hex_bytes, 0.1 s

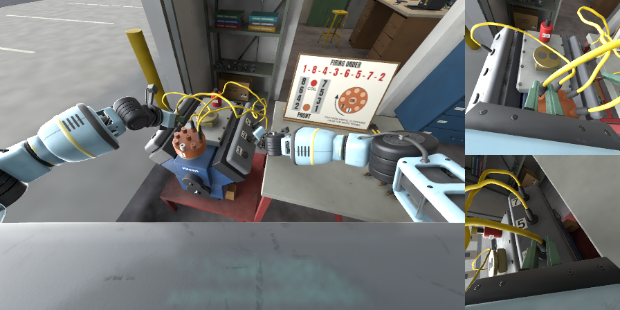R 127 541 544, -14 58 80, 67 65 -35, 15. L -220 409 510, 31 64 70, 91 1 -41, 14. Base. Head 0 52. Camera 1415, 0 79 62, 100 0 0

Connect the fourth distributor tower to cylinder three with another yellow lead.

7F77E5802800800800ED87EF80C815800800800FED800800800800800
